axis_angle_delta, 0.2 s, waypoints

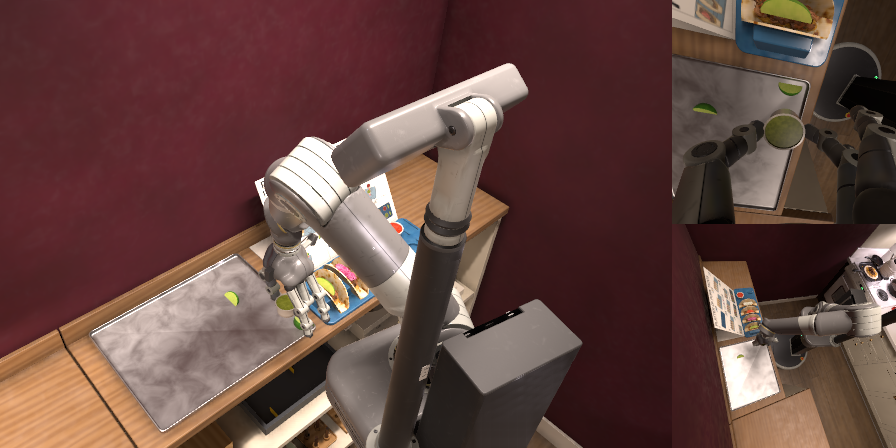R 422 122 998, 0 1 -100, -93 -37 0, 49, tips 0 -37 176, 30 95 177, 0 35 178, -30 95 176. Base. Camera -422 524 2083, 63 -39 -67, -48 -87 5

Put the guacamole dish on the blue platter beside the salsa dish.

position: 0.9 -6.0 0.1; rotation: 0.00 0.00 1.00 3.5; gripper: 3.4; thumb: 0.0 0.6 -0.1; index: 0.0 0.0 0.0; middle: 0.0 -0.9 -0.2; ring: 0.0 0.0 0.0
base: 0.0 0.0 0.0
